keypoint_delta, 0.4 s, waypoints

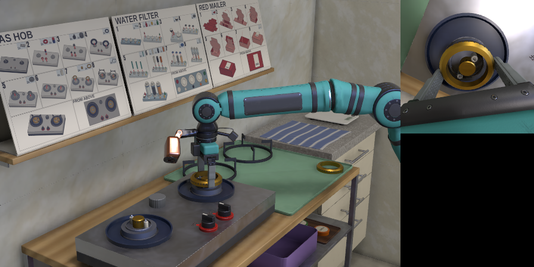R 16 702 1690, 0 100 0, 28 0 -96, 98. Camera 831, 0 31 95, 100 0 0

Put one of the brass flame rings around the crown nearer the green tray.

R500510500503500491497500510
